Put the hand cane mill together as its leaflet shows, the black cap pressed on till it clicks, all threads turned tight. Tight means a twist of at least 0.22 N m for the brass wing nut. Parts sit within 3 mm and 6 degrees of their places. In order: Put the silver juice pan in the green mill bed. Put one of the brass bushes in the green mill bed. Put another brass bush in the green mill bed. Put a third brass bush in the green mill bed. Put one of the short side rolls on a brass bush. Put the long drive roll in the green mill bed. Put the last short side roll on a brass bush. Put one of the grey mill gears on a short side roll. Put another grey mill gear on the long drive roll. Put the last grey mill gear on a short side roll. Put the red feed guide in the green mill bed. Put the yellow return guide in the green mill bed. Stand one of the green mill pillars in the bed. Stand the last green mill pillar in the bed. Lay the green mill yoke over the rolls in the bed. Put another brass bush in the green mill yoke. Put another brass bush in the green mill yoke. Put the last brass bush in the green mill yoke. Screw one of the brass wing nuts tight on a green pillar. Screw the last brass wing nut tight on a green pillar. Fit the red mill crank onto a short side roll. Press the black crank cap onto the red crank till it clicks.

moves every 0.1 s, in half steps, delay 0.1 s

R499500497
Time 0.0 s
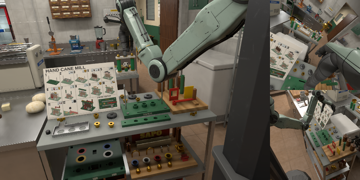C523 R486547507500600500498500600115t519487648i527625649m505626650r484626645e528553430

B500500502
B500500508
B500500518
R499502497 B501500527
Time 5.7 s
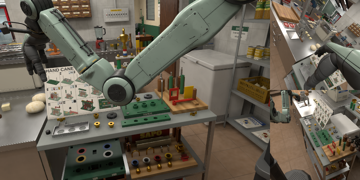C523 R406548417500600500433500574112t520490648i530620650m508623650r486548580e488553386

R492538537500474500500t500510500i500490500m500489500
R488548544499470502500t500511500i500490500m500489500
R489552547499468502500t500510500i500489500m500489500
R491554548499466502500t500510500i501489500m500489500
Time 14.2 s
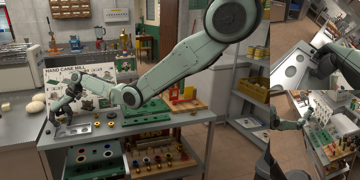C523 R401627453500600501402500478030t520532649i530581650m508581649r487550572e499573414

Rr500501497
hold
R500490500e500492500
R500478500t502530490r500501498e500480500
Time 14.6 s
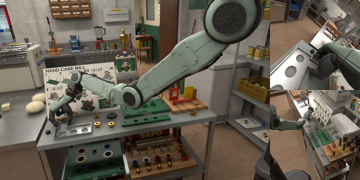C523 R401627453500600501402500478030t520532649i530581650m508581649r486551569e499573414

R500464500e500466500
R501454498e500460500
R501448498e499458502
R500454500498500499500e499458502
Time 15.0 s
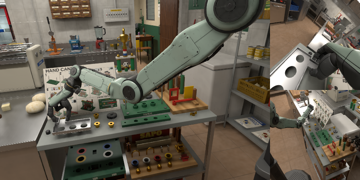C523 R401619453500600501402500478030t520532649i530581650m508581649r486552567e500566414

R500462500e499460502
R502464501e500462500
R502462501e500462500
R500464500e500462500
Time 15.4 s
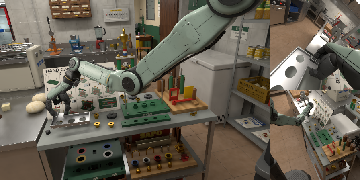C523 R401610453500600500402500478030t519532649i530581650m508581649r486552567e499558415

R500464500e500462500
R500462500e500462500
R500462500e500462500
R501464498e500462500
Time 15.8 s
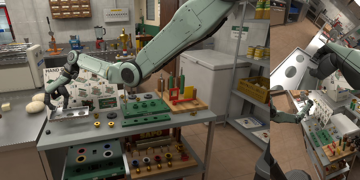C523 R401601453500600500402500478030t520532649i530581650m508581649r486552567e499550415

R501466498e500462500
R500472500e500462500
R500484500e500474500
Re500488500
